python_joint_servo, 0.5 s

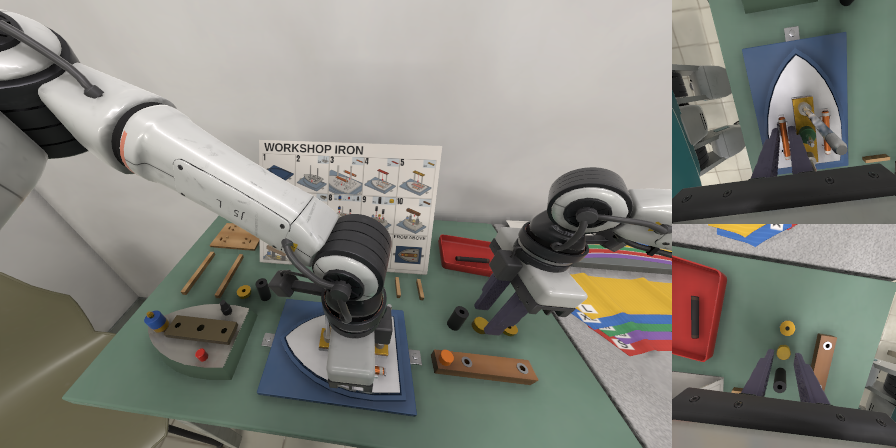R joints 99 58 -97 116 -86 88 -32, 406 -247 45, 0 0 -100, -100 -1 0, 38. L joints 116 11 -111 121 -75 62 12, 295 -1 35, 0 -5 -100, 100 1 0, 17. Torso joints 264. Base. Camera 155 10 444, 77 9 -63, 12 -99 0
right.servo_j([1.720, 1.006, -1.698, 2.028, -1.499, 1.532, -0.566])
right.gripper.move(0.038)
left.servo_j([2.018, 0.199, -1.932, 2.108, -1.309, 1.087, 0.210])
left.gripper.move(0.017)
torso.move(0.264)
base.move(0.000, 0.000, 0.000)

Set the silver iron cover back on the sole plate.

left.servo_j([2.058, 0.226, -1.874, 2.102, -1.236, 1.141, 0.178])
